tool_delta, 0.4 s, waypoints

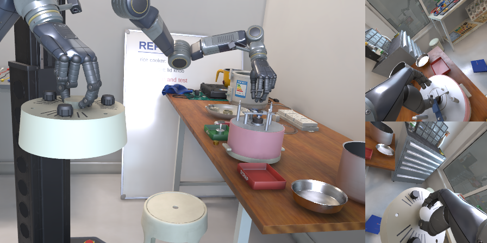R -188 154 631, 0 100 0, 89 0 -45, 32, tips 14 23 124, 24 69 125, 6 71 125, -10 43 56, -22 42 51. L 289 235 1211, 0 100 1, -24 -1 97, 29, tips 15 -25 124, 24 -68 125, 6 -69 125, -10 -40 66, -21 -39 60. Base. Camera 460, 2 28 96, 100 -9 0

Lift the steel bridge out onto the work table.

R500499499500500500485t503526492i498486496m500487495r500500500l501499501 L502498505500500504501t500499500i500502500r500501500l500500500 B500500500
